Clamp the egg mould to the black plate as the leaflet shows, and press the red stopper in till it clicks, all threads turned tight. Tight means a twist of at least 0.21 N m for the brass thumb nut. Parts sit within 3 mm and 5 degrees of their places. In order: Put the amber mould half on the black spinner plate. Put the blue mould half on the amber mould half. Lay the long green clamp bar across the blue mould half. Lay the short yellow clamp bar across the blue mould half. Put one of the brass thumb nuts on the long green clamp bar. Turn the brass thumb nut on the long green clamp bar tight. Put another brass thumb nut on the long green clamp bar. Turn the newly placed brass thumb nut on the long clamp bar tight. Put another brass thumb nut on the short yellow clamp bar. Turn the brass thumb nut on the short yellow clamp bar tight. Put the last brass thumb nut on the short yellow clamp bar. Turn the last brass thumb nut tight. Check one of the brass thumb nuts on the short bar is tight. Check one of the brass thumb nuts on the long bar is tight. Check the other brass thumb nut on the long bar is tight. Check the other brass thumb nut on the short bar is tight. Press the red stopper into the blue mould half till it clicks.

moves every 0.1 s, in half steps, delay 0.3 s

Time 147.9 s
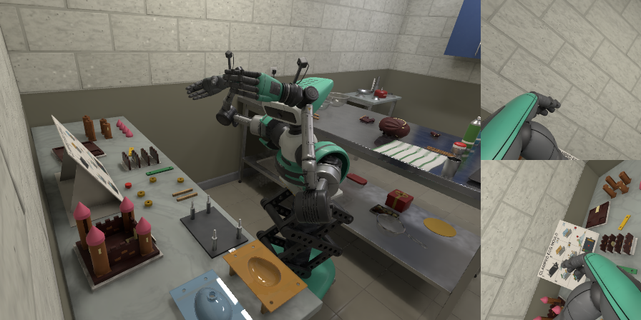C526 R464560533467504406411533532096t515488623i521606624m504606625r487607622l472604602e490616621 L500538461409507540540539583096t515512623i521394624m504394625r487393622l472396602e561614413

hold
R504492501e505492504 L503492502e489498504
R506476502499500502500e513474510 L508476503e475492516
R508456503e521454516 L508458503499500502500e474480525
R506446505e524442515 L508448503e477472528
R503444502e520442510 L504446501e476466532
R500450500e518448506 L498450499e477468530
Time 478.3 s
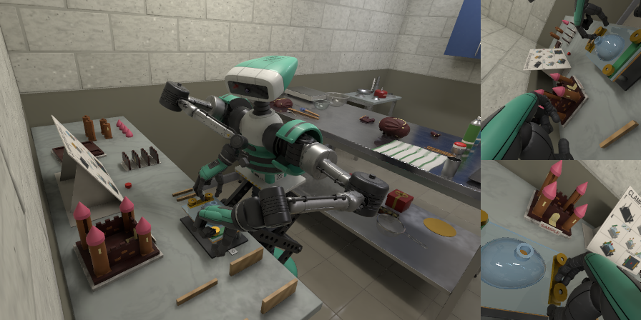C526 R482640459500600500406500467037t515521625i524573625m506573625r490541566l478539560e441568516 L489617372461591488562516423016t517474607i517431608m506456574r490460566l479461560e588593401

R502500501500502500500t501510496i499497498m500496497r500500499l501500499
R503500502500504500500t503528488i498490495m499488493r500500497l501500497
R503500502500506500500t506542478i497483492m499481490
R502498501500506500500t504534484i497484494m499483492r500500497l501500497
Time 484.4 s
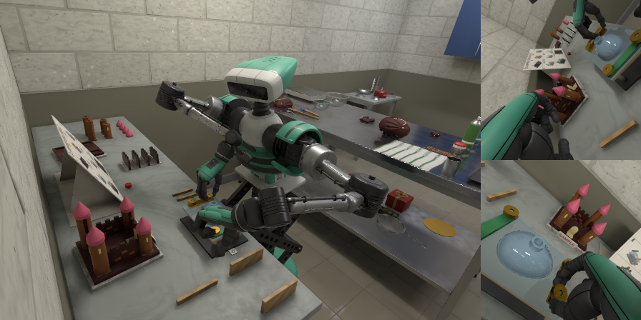C526 R482640459500600500422499438020t515530624i524563625m512567626r491540563l479539556e436569523 L489617372461591488562516423016t517474607i517431608m506456574r490460566l479461560e587594401

R499498504500534500500t511543477r499500497l500501498
R498498503500536500500
R498496503500538500500t515543477m496472486r500501498l500501498e521498476
R498496506502538501500
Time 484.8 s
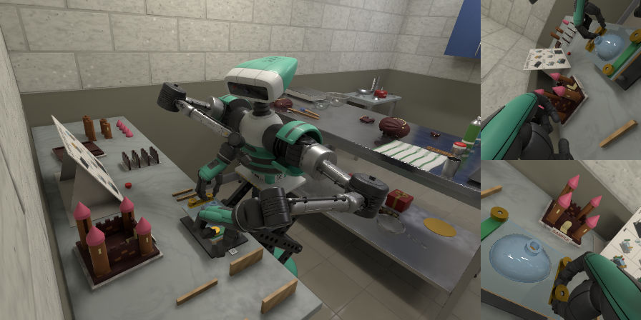C526 R483640458500600499413500451020t510530624i521563625m509568626r491540560l479540554e438570519 L489617372461591488562517423016t517474607i517431608m506456574r490460566l479461560e588594401

R497498510502538501500t502535480m497475488l500501499e522488481
R504498515501536498500t497518489i500481492m498476488r499501499l500501499e528478483
R508498516503524500500e520480490
Rt497517490i501483493m496480490r499501499e509494494
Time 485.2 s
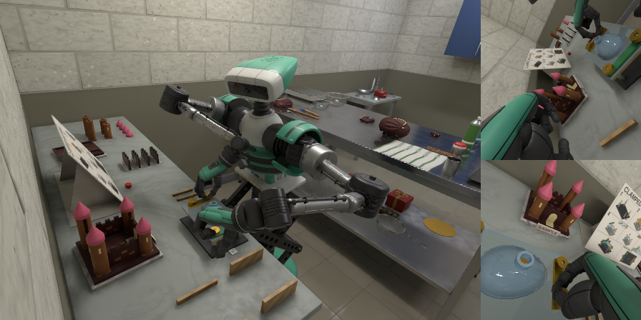C526 R482640456500600499403499476000t523552616i519557624m507564626r490541557l479541552e442570514 L489618372461591489562517423016t517474607i517431608m506456574r490460566l479461560e588593401

Rt497513493i503486495m497483492r500502499
Rt496509496i503488496m498484493
R511498516t495503499i503490497m499487494
R505500504t492497502i501492498m499490496
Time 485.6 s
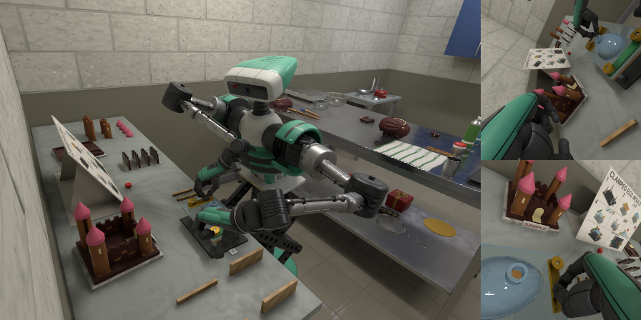C526 R481640456500600499400500493000t522551617i517555624m508561625r490541556l478542551e446567511 L488618372461591489562517423016t517474607i517431608m506456574r490460566l479461560e587594401

R501500496t491493503i501494498m498492497
R501500496t491491504i500496498m499493497
Rt492490504i500497499m499495498
R504498501t492489504i500498499m499496498r500500501l500500501
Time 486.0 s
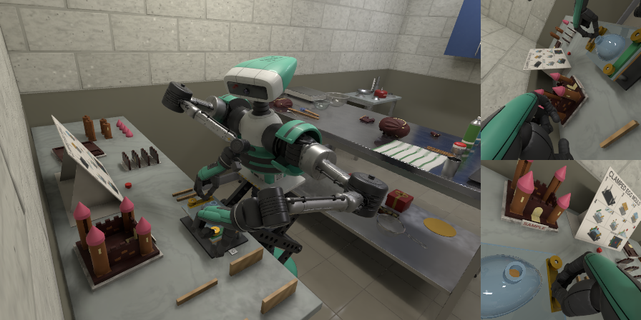C526 R481640457500600500400500493000t525551618i523558625m507561626r490543556l478542551e446567512 L488617372461591488562516423016t517474607i517431608m506456574r490460566l479461560e587594401

R506496502t493490504i500497499r500499502l501499502
R505492504m500496499r500499502
R506488505t494490503m500497499r500499502l501499502
R506486505t494491503r500499502l500499502
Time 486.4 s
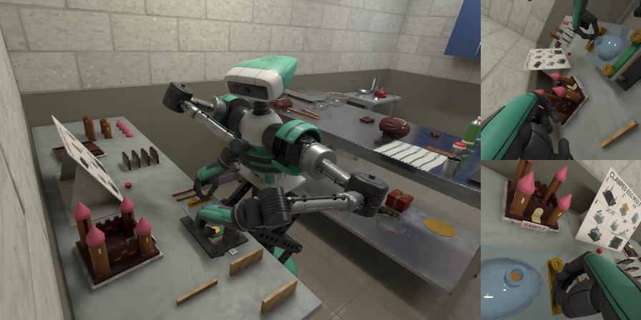C526 R480640456500600500400500493000t522548619i524558625m506560625r490543556l478542551e446567511 L489617372461591488562516423016t517474607i517431608m506456574r490460566l479461560e588594401

R504486505500500500500i500499500r500499502
R502484504r500500502l500500502
R500486503
R499490502t499498501i500503501m500501501r500500504l500500503
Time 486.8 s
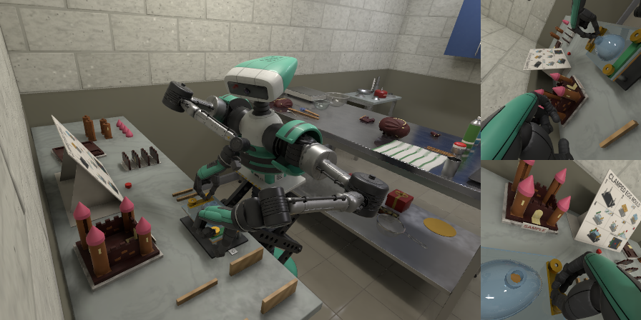C526 R480638456500600500400500493002t520541622i523555625m506560626r490542559l479540554e446567512 L489617372461591488562516423016t517474607i517431608m506456574r490460566l479461560e588594401

R500496500l500500503
Rr500500503l500500502
Ri500501500r500500502l500500502
Rt500497500i500503500m500502500
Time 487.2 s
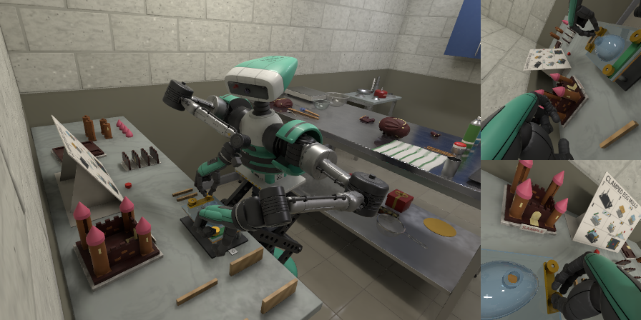C526 R481635456500600500400500493005t515537624i524556625m506557625r490541562l478540556e446566513 L489617373461591488562516423016t517474607i517431608m506456574r490460566l479461560e588594401

Rt500492500i500508500m500508500r500499501
Rt500487500i500513500m500513500r500499501l501499500
Rt500486500i500514500m500514500l501499501
hold
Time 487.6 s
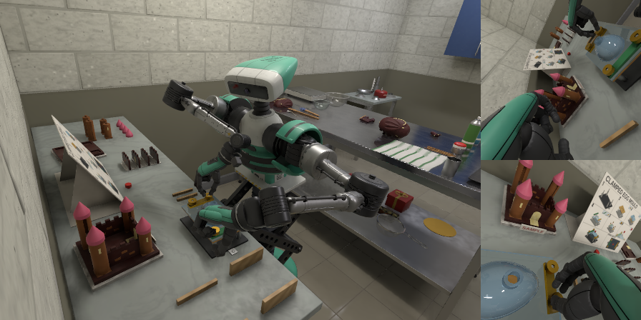C526 R481635456500600500400500493010t515534624i524560626m506560626r490541565l478540559e446566512 L489617373461591488562516423016t517474607i517431608m506456574r490460566l479461560e588594401

hold
hold
hold
hold
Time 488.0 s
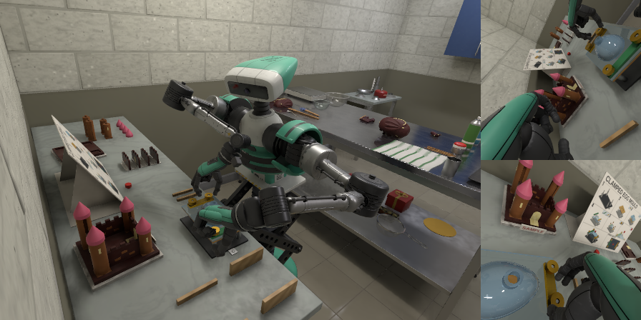C526 R481635456500600500400500493040t515520624i524575626m506574626r490540566l479539560e446566512 L489617372461591488562516423016t517474607i517431608m506456574r490460566l479461560e588594401

hold
R506504512
R512512521
R511520516
R505524506
R502516501
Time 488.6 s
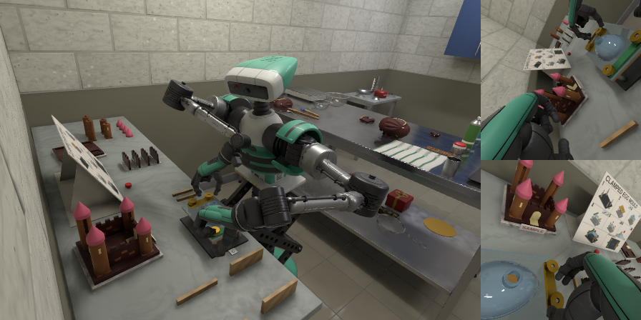C526 R481636457500600500400500493041t515519624i524575626m506575626r490540566l479539560e446566512 L489617372461591488562516423016t517474607i517431608m506456574r490460566l479461560e588594401

R500506500
hold
hold
R499500502500498500500t500502500i500497500m500497500
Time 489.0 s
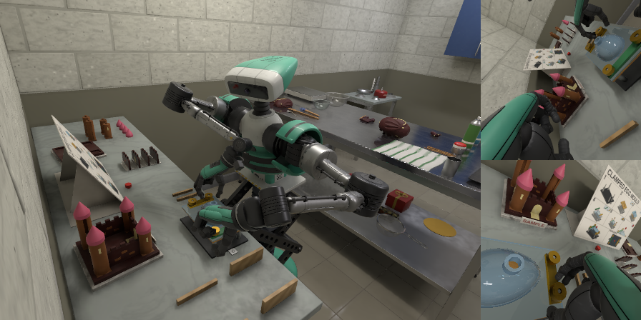C526 R483640459500600500400500493041t515519624i524575626m506575626r490540566l479539560e446567511 L489617372461591488562516423016t517474607i517431608m506456574r490460566l479461560e588594401

R497500500500494500500t501506499i500497499m500497499l500500499
R497500500500490500500t500502500i500498500m500498500l500500499
R497500500500482500500l501500500
R500500500500456500500l500500501e482488527
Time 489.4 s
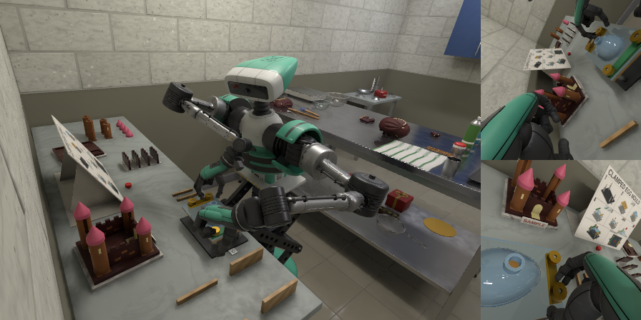C526 R483640459500600500400500492039t515520624i524574626m506574625r490540566l479539560e445567511 L489617373461591488562516423016t517474607i517431608m506456574r490460566l479461560e588594401

R500498503501432498500
R502498504501420498500
R501500506500422500500
R500500503500452500500e476496542
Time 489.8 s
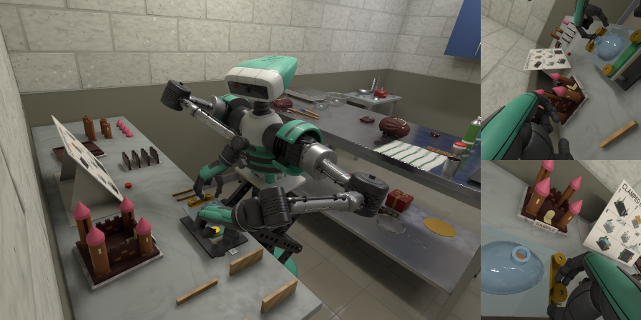C526 R482640459500600500405500468036t515521624i524573626m506573625r490540566l479539560e443566515 L489617372461591488562517423016t517474607i517431608m506456574r490460566l479461560e588593401

R500500500500482500500
hold
hold
R502498501500502500500t500503500i500496500m500497500
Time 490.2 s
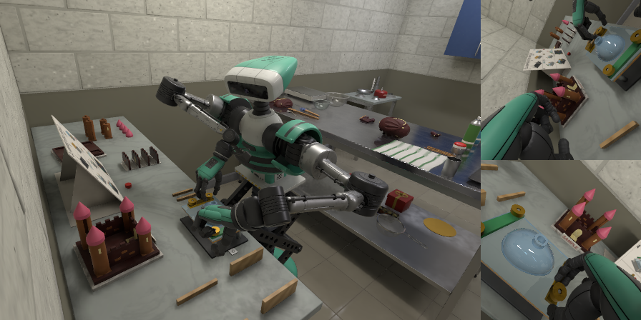C526 R482640460500600500429500430036t515521624i524573626m506573625r490540566l479539560e436566526 L489617373461591488562516423016t517474607i517431608m506456574r490460566l479461560e588594401

R499498502500504500500t500508500i500491500m500491500
Rt500512500i500487500m500488500
R500500500500502500500t500511500i500494500m500497500
R502500501500502500500t501506498i499496498m500495497l500500499
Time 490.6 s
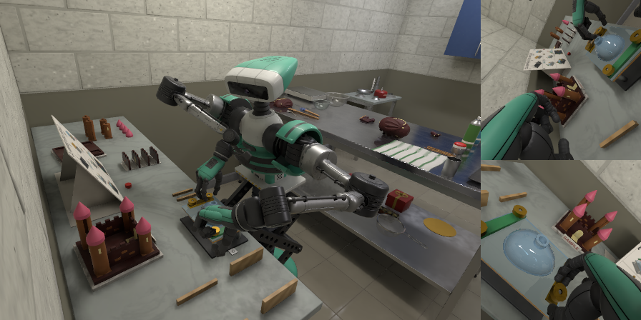C526 R482640460500600500429500430033t515523624i524571626m506571626r490540566l479539560e436565526 L489617373461591488562516423016t517474607i517431608m506456574r490460566l479461560e588594401

R503500502500504500500t503523491i498488495m500488494r500500498l500500497
R502500501500504500500t505536482i497480492m499480490r500500497l501500497
R502500501500506500500t504530487i498483494m499482492r500500497
R502498501500512500500t503528488m499483493r500500497l501501497
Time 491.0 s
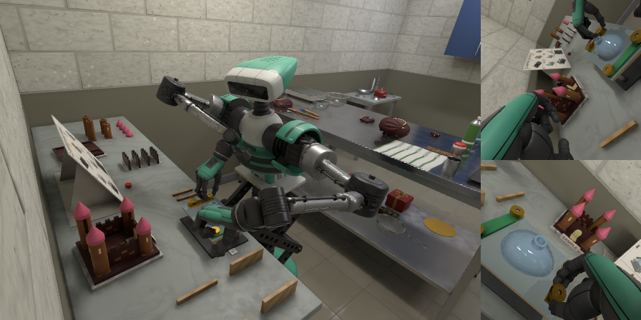C526 R482640459500600500427500431023t515528625i524566626m506568626r490540566l478539560e436565526 L489617372461591488562516423016t517474607i517431608m506456574r490460566l479461560e587594401

R500498500500518500500t503527489r500500497
R501498498500524500500t504529488r500500497l500500498
R501498498500530500500t505532486i496483494m499482492r500500497l500500498
R501498498500534500500t507534484i496482493m499480491l500500498
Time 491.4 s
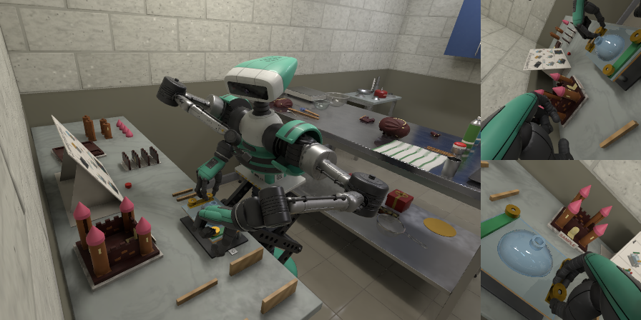C526 R482640459500600500423500437021t515530624i525565625m506567625r490540562l479540556e437565524 L489617372461591488562516423016t517474607i517431608m506456574r490460566l479461560e588594401

R501498498500534500500t509538481i496480492m499478490r500501497l500501498
R500498497500534500500t511539480m500477489l500501498
R498498499499536502500
R498496499499538502500t515539480r499501499l500501499e521500476
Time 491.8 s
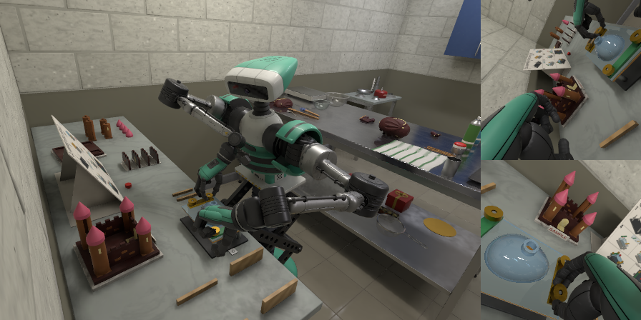C526 R482640459500600500410500455020t510531623i524563625m505567625r490540559l479540553e440566519 L489617372461591488562516423016t517474607i517431608m506456574r490460566l479461560e588594401

R498496499500536500500
R499498502500522500500t518539480r499501499
R499496502500508500500t520539479r500502499
hold
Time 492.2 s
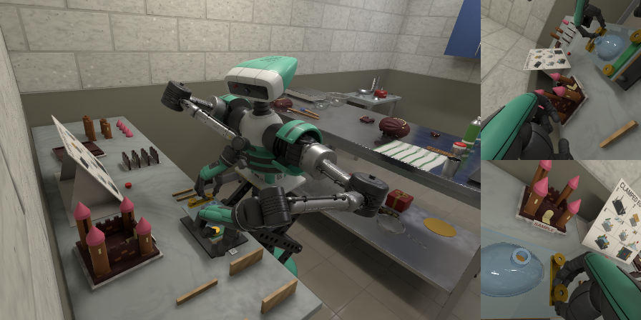C526 R482640458500600500402500480018t506531623i524561624m506567625r490541557l478541551e444567514 L489617372461591488562516423016t517474607i517431608m506456574r490460566l479461560e588594401

Rt521540479
Rt517531487i497487495m499482492
Rt506511498i499496499m500493498
Rt499500500i500501500m500501500r500499500
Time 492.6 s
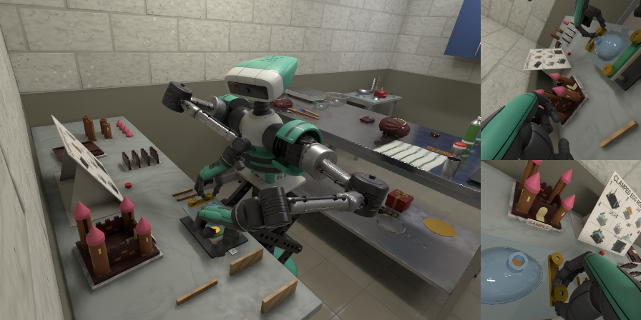C526 R482640458500600500401500486018t506531623i524561624m506567625r490543556l478542551e445567512 L489617372461591488562516423016t517474607i517431608m506456574r490460566l479461560e588594401

Rt500499500i500501500m500501500
Rt501499500i500502500m500502500
Rt501499500i500502500m500502500
R502500501t502494500i499506500m500505500r500500501l500499501
Rt506489500i500512500m500508499r500498503l500498504
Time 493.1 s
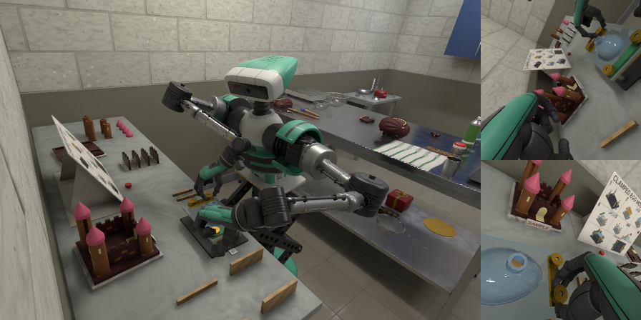C526 R482640458500600500401500486023t505528623i525562625m507569626r490542556l478542551e445567512 L489617372461591488562516423016t517474607i517431608m506456574r490460566l479461560e588594401

Rt508491501i499512501m500506500r500499506l500499503
Rt506496501i499506500m500501500r500499504l501499505
Rt504500501i499501500r500500503
Rr500500502l501499504
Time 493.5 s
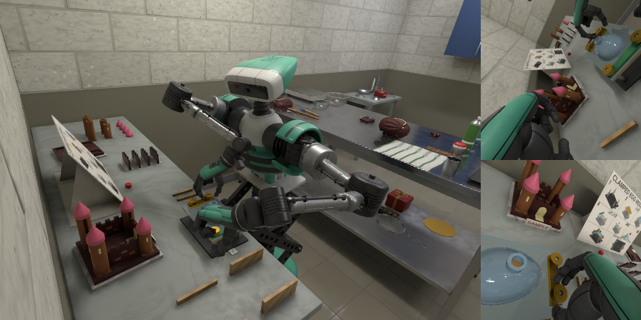C526 R482640458500600500401500487039t509520623i525572625m507576625r490541558l478540553e445567512 L489617373461591488562516423016t517474607i517431608m506456574r490460566l479461560e588594401

Rr500500502l500500502
Rr500500502l500500502
Rr500500502
Rt501503500i500498500m500497500r500500502
R499500502500498500500i500499500m500498499
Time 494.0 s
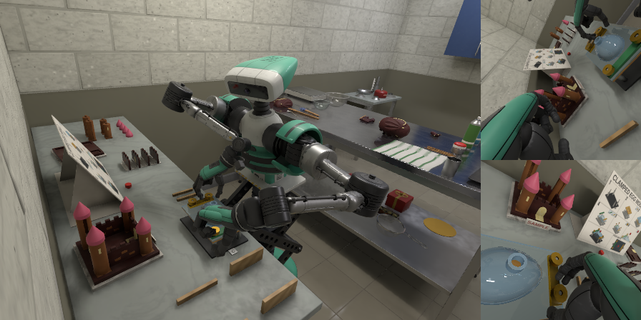C526 R482640458500600500401500487042t514518624i524575625m507575625r490541563l479539559e445567512 L489617373461591488562516423016t517474607i517431608m506456574r490460566l479461560e588594401

R500500503500494500500t501509499i500496500m499496499r500500499l500500498
R500500503500490500500t500501500i500499500m500499500r500500501l501500500
R500500503500484500500t500507499i500497500m500496500r500500499l500500499
R500500503501466498500t500497500i500501500m500501500r500500501l500500501
R500500503501448498500m500501500
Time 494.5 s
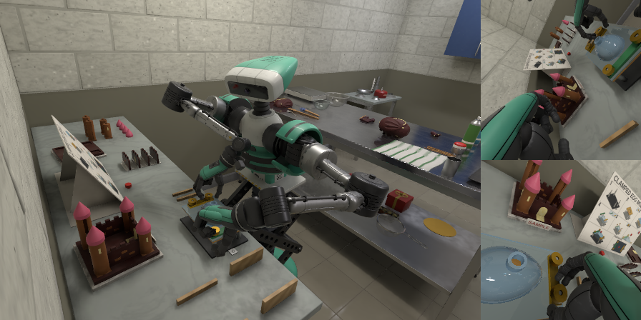C526 R482640459500600500401500485036t515522624i524573625m506573625r490540565l478539559e445567513 L489617372461591488562516423016t517474607i517431608m506456574r490460566l479461560e588594401

R500500503500440500500i500501500e469492544
R500500503498442499500
R500498503500464500500
R499500502500488500500
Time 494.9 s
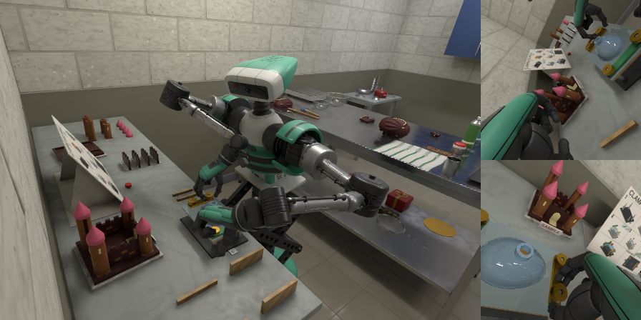C526 R482640459500600501408500461034t515523624i524572625m506572625r490540566l478539559e441567517 L489617372461591488562517423016t517474607i517431608m506456574r490460566l479461560e588594401

hold
hold
R502498501t500502500i500498500m500498500
R502498501t500508500i500492500m500492500
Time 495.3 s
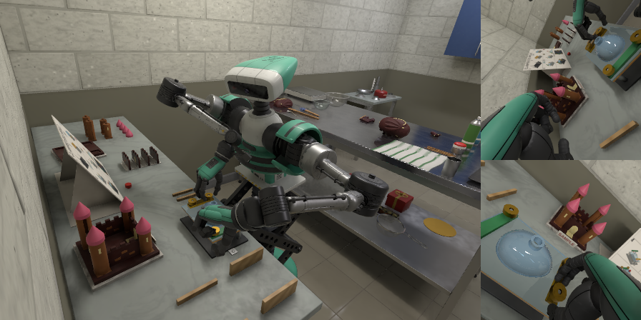C526 R482640459500600500422500437036t515522624i524573625m506572625r490540566l478539559e437566524 L489617373461591488562516423016t517474607i517431608m506456574r490460566l479461560e588593401

R502498501500502500500t500511500i500489500m500489500
R501498498500504500500t500510500i500489500m500495500
R503500500t500501499i500500499m500498498
R503500502500502500500t502518493i498493496m499491495r500500498l501500498
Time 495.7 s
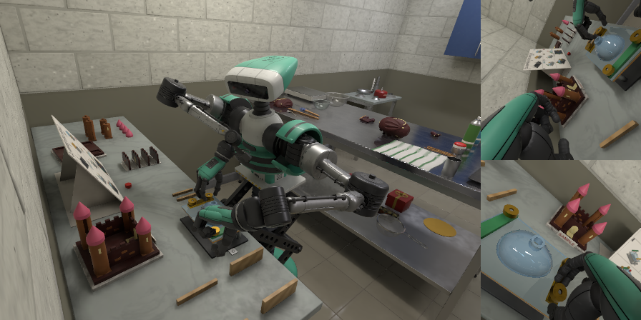C526 R482640459500600500422500437031t515524624i524570625m506570625r490540566l478539559e437566524 L489617373461591488562516423016t517474607i517431608m506456574r490460566l479461560e588593401

R503500502500504500500t505534485i497485494m499482492r500500497
R502500501500508500500t505539480i497480492m499478490l501500497
R500498500500512500500t505537482r500500497
R500498500500518500500t506538480i497479492m499476489r500500497l500500498
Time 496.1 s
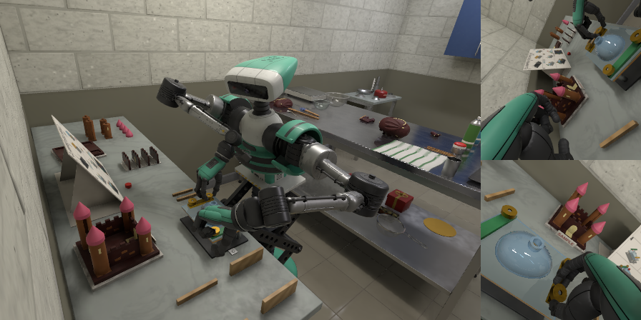C526 R482640459500600500421500439023t515529624i524566625m506568625r490540565l479539559e437566523 L489617372461591488562516423016t517474607i517431608m506456574r490460566l479461560e588593401

R500498500500526500500r500500497l500500498e514496481
R500498500500532500500i497481493m499475489r500500497l500501498
R500498500500536500500
R500498500500536500500t511539480r500501497l500501498
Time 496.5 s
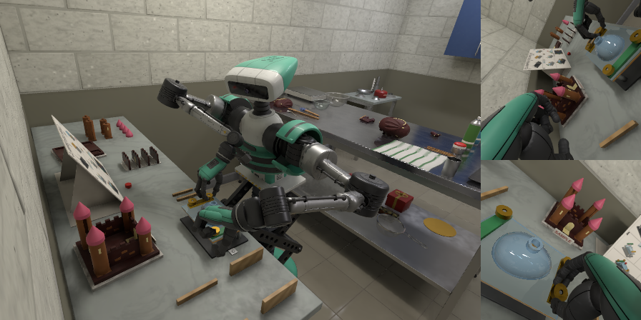C526 R483640459500600500416500446020t513531623i524564624m506568625r490540562l479539556e439566521 L489617372461591488562516423016t517474607i517431608m506456574r490460566l479461560e588593401

R500498497500534500500
R500498497500534500500
R500498500499536502500t515540479i495484494m493474488r499501499l500501498e517500480
R500498500499534502500t518540479m493473487
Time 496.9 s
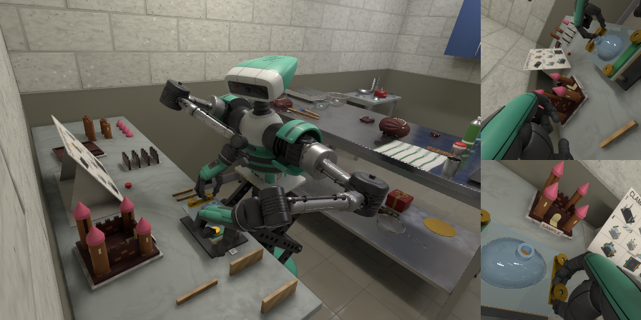C526 R482640459500600500405500468019t510531623i526562624m512569625r490541559l479540554e442567516 L489617372461591488562516423016t517474607i517431608m506456574r490460566l479461560e588593401

R499498502500522500500
Rt521539479m499473487r500501499
Rt509535480m508477489
Rt495517490i497483493m507478490r500501499
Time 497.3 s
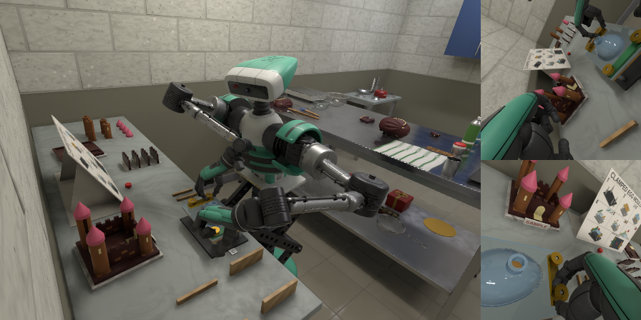C526 R483640458500600500400500493018t506532622i525561624m506569626r490542557l478541551e446568511 L489617372461591488562516423016t517474607i517431608m506456574r490460566l479461560e588593401

Rt493514493i498483493m505481491
R509498502t492508497i499486495m498483493r500501499
R506500499t491502500i500491497m497488495l500501499
R504502501t491495503i500495498m500491497
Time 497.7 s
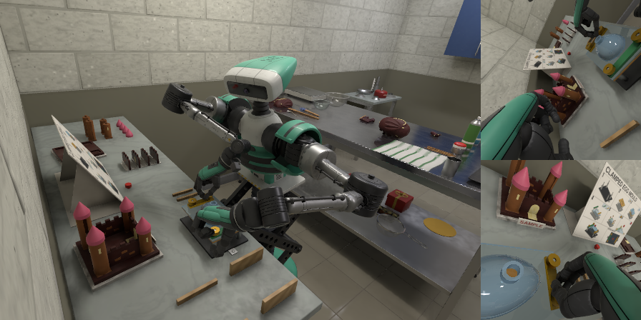C526 R481640458500600500400500497000t528553615i522559624m507562624r490543556l478542551e446568511 L488617372461591488562516423016t517474607i517431608m506456574r490460566l479461560e587593401

Rt491491505i500497499m501494498
R508500503t490488506i500498500m500495499
R508498503t490487506i500499500m500496499l500499501
R508494503t490485506i500499500m500497499r500500501
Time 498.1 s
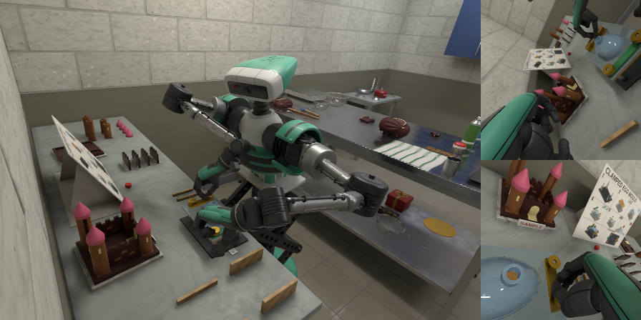C526 R480640457500600500400500497000t526552616i523558624m506562625r490543555l478542550e446568511 L489617373461591488562516423016t517474607i517431608m506456574r490460566l479461560e588593401

R508490503t490487506i500498500m500495499r500499502l501499502
R509486504t491487505m500496499r500499503l501499502e504484505
R508484506r500499503l501499502e507476508
R506486505m500495498l501499502e508478506
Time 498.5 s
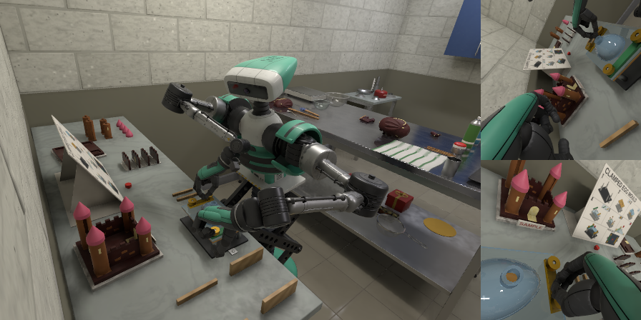C526 R480639457500600500400500497000t525550618i523560625m506562625r490543555l478542551e446568511 L488617372461591488562516423016t517474607i517431608m506456574r490460566l479461560e588593401

R502486501r500499502l501499502e507478508
Rt499499501m500498500r500499502l500500502e506484505
hold
Rt499498501m500501501r500499506l500499505
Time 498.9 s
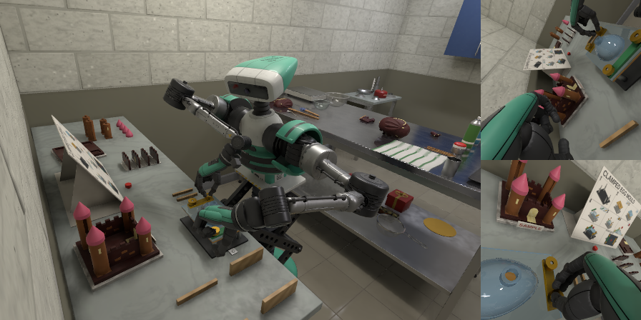C526 R481637458500600500400500497005t516538623i523558625m507559625r490542559l479540553e447564512 L489617373461591488562516423016t517474607i517431608m506456574r490460566l479461560e588594401

Ri501501500r500500502l500500502
Rt499496500i501504500m500504500r500500502l500500502
Rt500491500i500509500m500509500r500500502l500500502
Rt500486500i500514500m500514500l501499502
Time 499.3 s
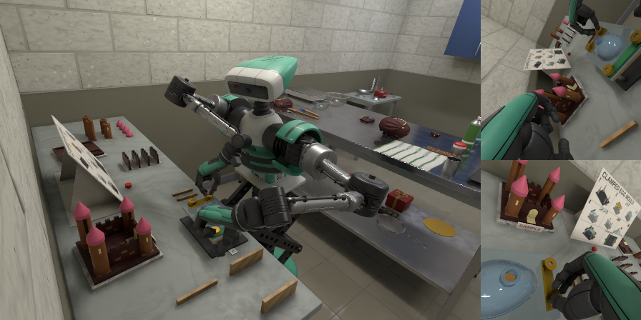C526 R481636458500600500400500496006t516537624i523558625m507558625r490541562l478540556e448562513 L489617372461591488562516423016t517474607i517431608m506456574r490460566l479461560e588594401

Rt500486500i500513500m500514500
hold
hold
hold
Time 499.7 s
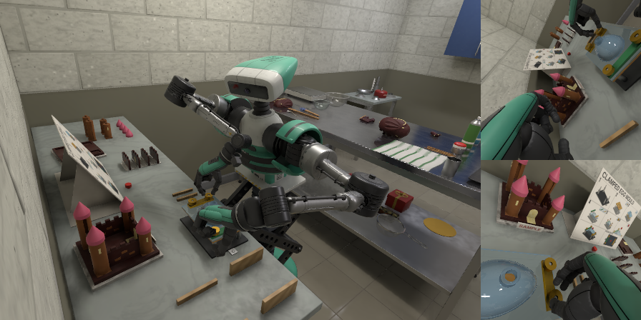C526 R481636458500600500400500496023t515528624i524566625m507566625r490540565l478539559e448562513 L489617373461591488562516423016t517474607i517431608m506456574r490460566l479461560e588594401

hold
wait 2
R505506506
R509514512
R506520509
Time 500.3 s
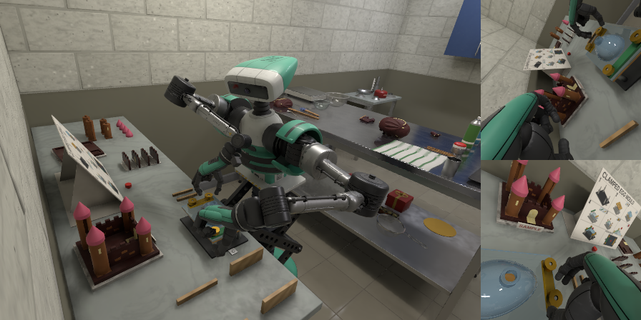C526 R481636458500600500400500496041t515519624i524574625m507576625r490540566l479539559e448562513 L489617372461591488562516423016t517474607i517431608m506456574r490460566l479461560e588594401

R502522504e494522491
R502514501e492520494
hold
R500500500
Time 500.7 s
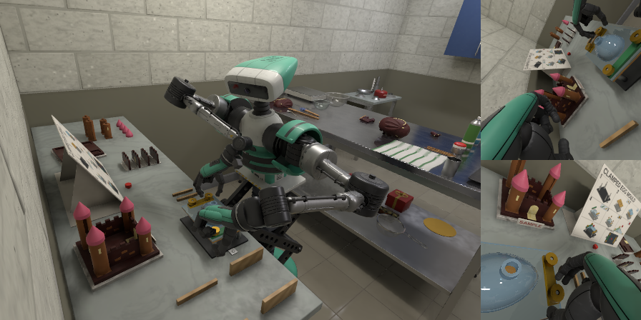C526 R482639459500600500400500496041t515519624i524575625m507576625r490540566l479539559e448563512 L489617373461591488562516423016t517474607i517431608m506456574r490460566l479461560e588594401

hold
R500496500
R500472500500498500500
R497450498500494500500e504464521
R489446492500480500500e505450534
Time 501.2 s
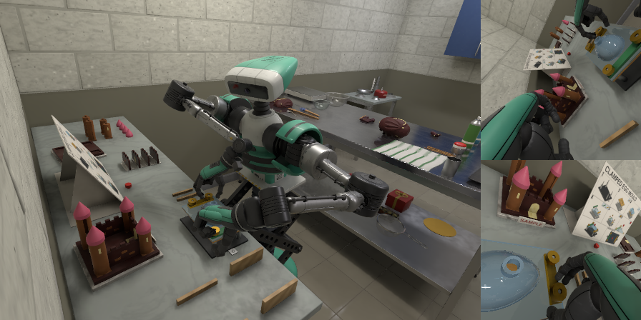C526 R482640459500600500400500496041t515519624i524575625m507576625r490540566l479539559e447566511 L489617373461591488562516423016t517474607i517431608m506456574r490460566l479461560e588593401

R479456484500464500500e488464543
R473474482501454498500
R470490480501450498500e460514540
R470502477500450500500e458526536
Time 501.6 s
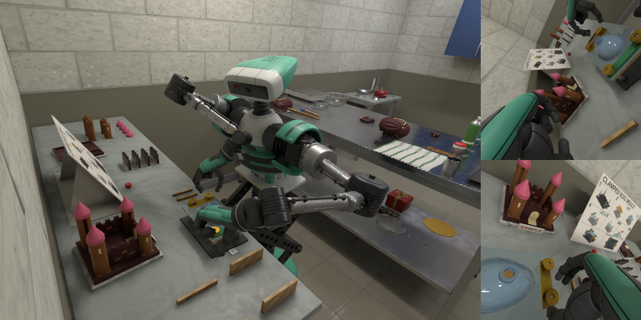C526 R481632458500600500401500489041t515519624i524575625m507576625r490540566l479539559e447559515 L489617372461591488562516423016t517474607i517431608m506456574r490460566l479461560e588593401

R471506478500452500500e464524535
R474510481500454500500e466518539
R478512483500458500500e473518532
R481518488500468500500e477516528
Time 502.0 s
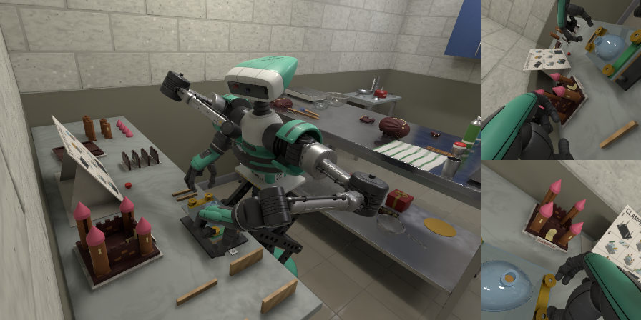C526 R475629454500600500411500455041t515519624i524575625m507576625r490540566l479539559e440560524 L489617373461591488562516423016t517474607i517431608m506456574r490460566l479461560e588594401

R487520490498476499500
R494514495
R498506499500496500500
hold
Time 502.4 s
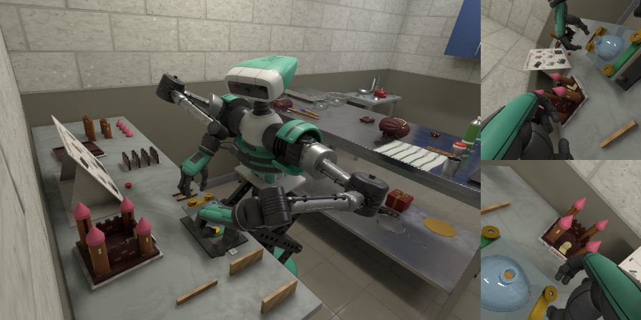C526 R470632450500600501429500430041t515519624i524575625m507576625r490540566l479539559e434564531 L489617373461591488562516423016t517474607i517431608m506456574r490460566l479461560e588594401

hold
R500512503498504499500t500502500i500499500m500498500
R499526504497508500500t500505500
R500530503t500501500
